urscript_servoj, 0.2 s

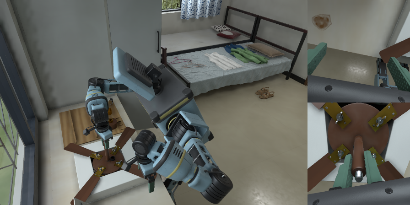R joints 128 6 -89 94 101 -92 -109, 433 50 204, 0 -1 -100, 30 -96 1, 21. L joints 148 83 -86 124 -66 115 -134, 334 400 305, -1 0 -100, 0 -100 0, 110. Torso joints 394. Base. Camera 530 932 1089, -33 -75 -58, -92 40 0
servoj([2.2418, 0.0971, -1.5452, 1.6323, 1.7612, -1.6103, -1.9014]) # right
rq_move(207) # right
servoj([2.5796, 1.4483, -1.5018, 2.1616, -1.1552, 2.0123, -2.3308]) # left
rq_move(0) # left
set_torso([0.394])
set_base([0.000, 0.000, 0.0000])

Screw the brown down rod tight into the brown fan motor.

servoj([2.2664, 0.0947, -1.5819, 1.6388, 1.7739, -1.5785, -1.3888]) # right
rq_move(233) # right
servoj([2.5738, 1.4512, -1.5062, 2.1650, -1.1603, 2.0067, -2.3332]) # left
set_torso([0.396])
